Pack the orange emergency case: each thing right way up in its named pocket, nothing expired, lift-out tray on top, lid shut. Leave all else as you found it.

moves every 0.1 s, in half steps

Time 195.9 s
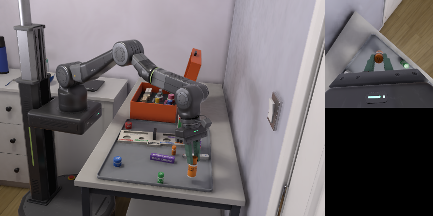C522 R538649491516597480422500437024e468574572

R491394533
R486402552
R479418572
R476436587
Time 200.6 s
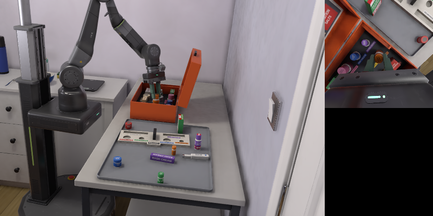C522 R501646631517596480422500437024e431521643

R499516498
R497516499
R497518499
R497524499
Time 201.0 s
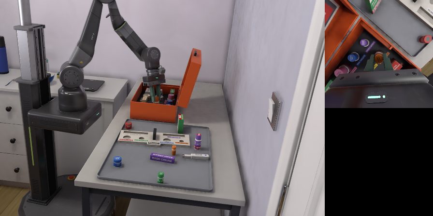C522 R501650631517596480422500437024e434522644

R499528498
R500526500
R498522501
R497514499
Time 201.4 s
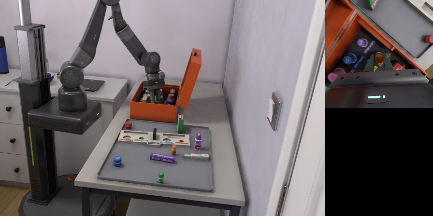C522 R501656631517596480422500438024e439524645

hold
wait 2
R498498501500500500510
R500498500500500500507
hold
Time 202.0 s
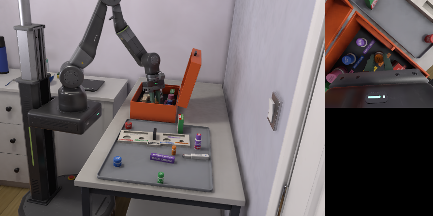C522 R501657631517596480422500438024e440525645

hold
R497500499
hold
hold
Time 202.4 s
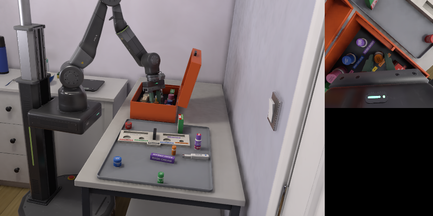C522 R501657631517597480422500438031e440525645

hold
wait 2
R497478499
R500456496501498502505
R506434483504486502500
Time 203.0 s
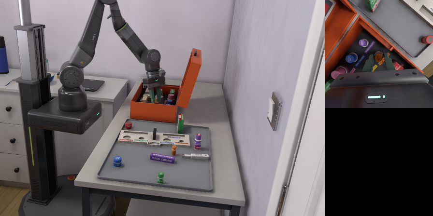C522 R502651630516597481423500436031e436523644

R516424463505476504500
R528436436506472506500
R539458415506474506500
R546476403503478505500
